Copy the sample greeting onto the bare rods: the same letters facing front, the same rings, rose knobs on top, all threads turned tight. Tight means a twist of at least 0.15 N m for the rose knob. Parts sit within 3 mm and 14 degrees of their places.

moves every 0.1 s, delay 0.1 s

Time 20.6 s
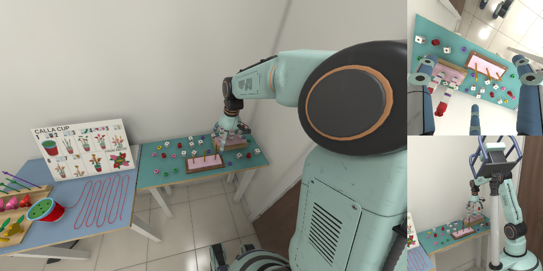C546 R526615357500600501401500486142t500418647i571541647m429541647e542517279

hold
B503502501
B510508504
B519516507
B528524510
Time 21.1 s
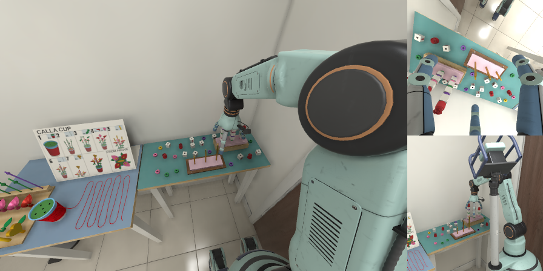C546 R525615357499600501401499486142t500418647i571541647m429541647e542517279

B534529512
B537531514
B538532514
B536530513
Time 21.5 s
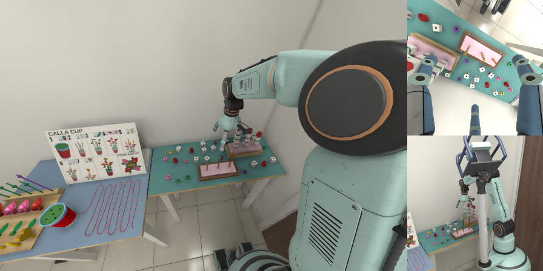C546 R526615357500600501401500486142t500418647i571541647m429541647e544517277

B531526511
B524520509
B515513506
hold
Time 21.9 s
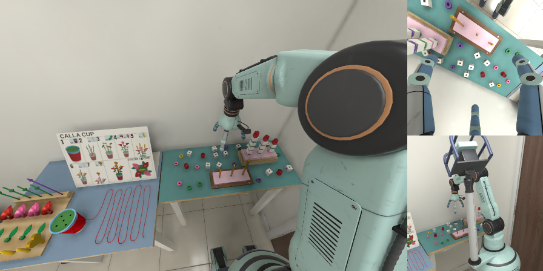C546 R526615356500600500401500486142t500418647i571541647m429541647e544517278

hold
hold
hold
hold
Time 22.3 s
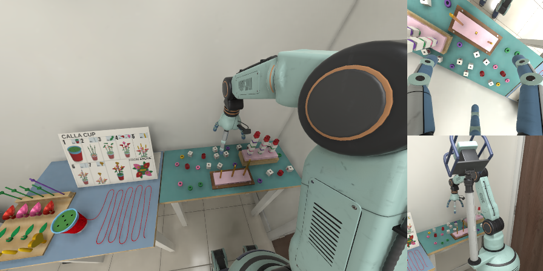C546 R526615357500600501401500486142t500418647i571541647m429541647e542517280

hold
hold
hold
R503497501500506500500t500501500i499500500m501500500
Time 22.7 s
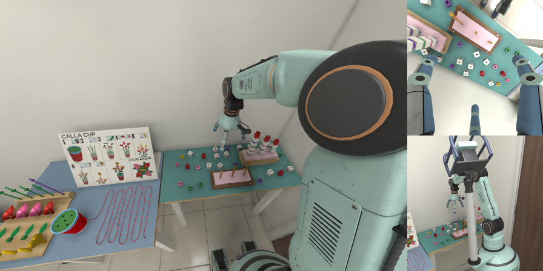C546 R526615357500600501401500486142t500418647i571541647m429541647e542517279

R506494503500514500500t500503500i498499500m502499500
R512492505500525500500t500510503i488493504m512493504
R517491506500535500500t500504500i497498500m503498500
R520491507500542500500t500503500i496498501m504498501
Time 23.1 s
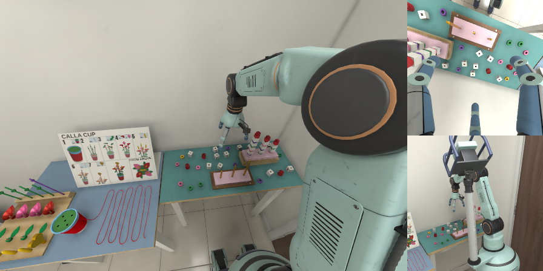C546 R530612358500600501401500514134t500424648i565537649m435537649e543517279

R522491508500545500500t500512502i484491503m516491503
R523493508500547500500t500502499i499500498m501500498
R523494508500548500500t500500498i502501497m498501497
R523494508500548500500t500498498i505503497m495503497
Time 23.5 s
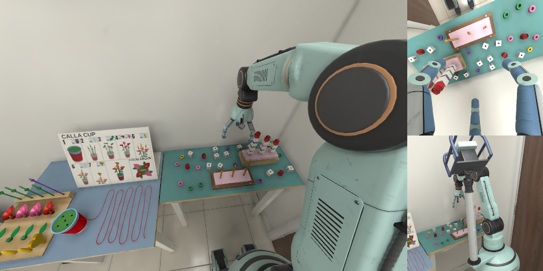C546 R538609361500600501426499567116t500432649i556532650m444532650e546517280

R522495508500547500500t500502499i500500498m500500498
R523496508500548500500t500505500i497498500m503498500
R523497508500547500500t500506500i497498500m503498500
R523498508500547500500i496497500m504497500
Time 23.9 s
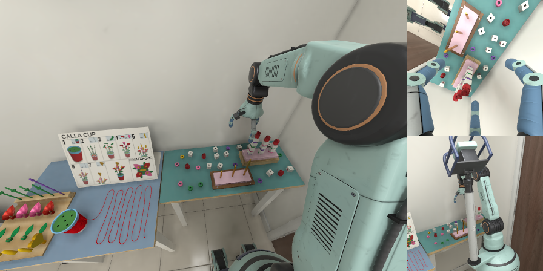C546 R549607365499600501498499600120t500432647i559534647m441534647e548518282

R522500508500548500500
R522501508500548499500i496498500m504498500
R523502508500548499500t500501500i497498500m503498500
R522504508500547500500t500502500
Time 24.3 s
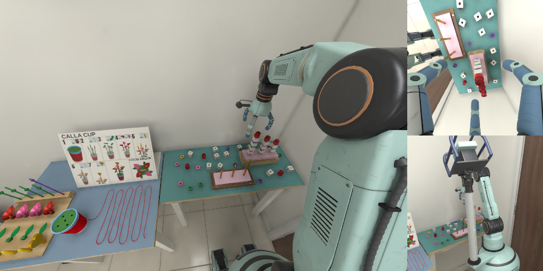C546 R559607369500600501564500577112t500436647i555532647m445532647e551520285

R523506508500548500500
R522508508500547500500t500509500i487493500m513493500
R522511507500547500500t500502500i499500500m501500500
R522517507500546500500t500507500i491495500m509495500
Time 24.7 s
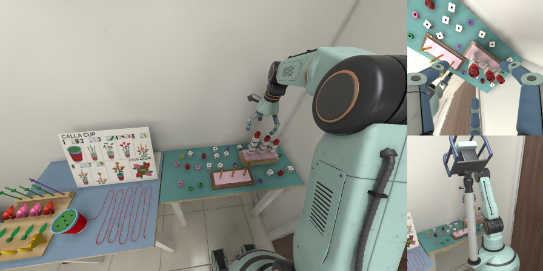C546 R569609372499600500599501515097t500441647i548528647m452528647e555523289

R520523507500543499500t500497500i506503500m494503500
R517530506500536499500
R513534505500528500500
R508530503500516500500
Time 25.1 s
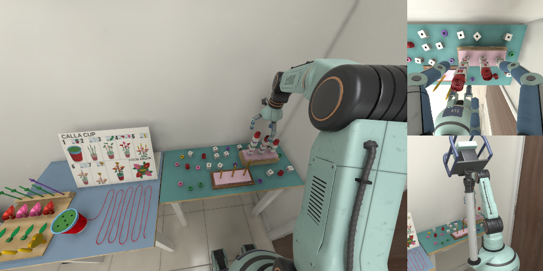C546 R577621375500600500590500457103t500440647i551529647m449529647e559527295

R503522501501506499500
R500512500501502499500
hold
R500500500
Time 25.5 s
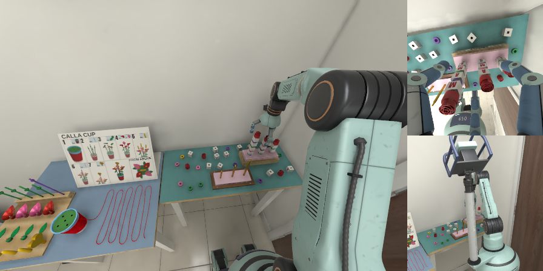C546 R578629375500600501585500448106t500439647i553530647m447530647e560530299

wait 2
R496499497500493500500t500501500i499500500m501500500
R490499495500485500500t500504500i497498500m503498500
R483501491500474500500t500510500i492495500m508495500
R477503488500464500500t500505500i497498500m503498500
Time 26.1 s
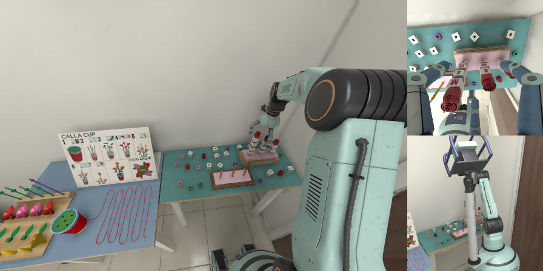C546 R576628374500600501591500457104t500441647i552530647m448530647e559529297

R473504485500458500500t500501500i497499500m503499500
R470506484500455500500t500499500i496498500m504498500
R469507484500454501500
R468508483499454501500t500502500i496498500m504498500
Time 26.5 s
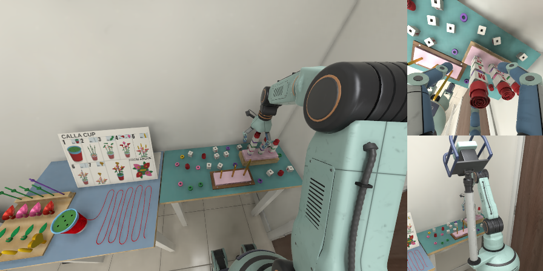C546 R567630369500600501600500508094t500445647i548527647m452527647e554525293

R468508483499456500500t500504500i496498500m504498500
R467508482500456500500t500510500i496498500m504498500
R466508482500456501500i496498500m504498500
R466509481500457501500t500505500i496497500m504497500
